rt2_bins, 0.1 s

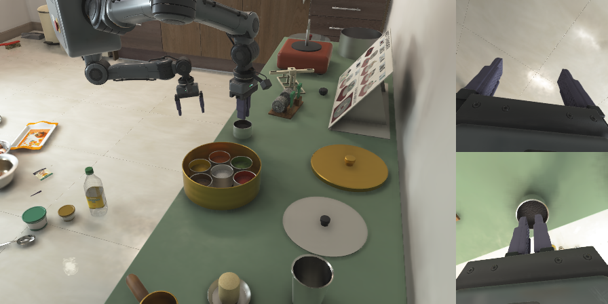R 358 -479 755, 0 0 -100, -89 -45 0, 12. L 386 3 536, 5 -16 -99, -89 44 -12, 94. Base. Camera -236 -1408 1352, 41 72 -56, 87 -50 0

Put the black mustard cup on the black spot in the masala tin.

0 128 128 123 128 128 128 221 128 128 128 128 128 128 0 128 128 128
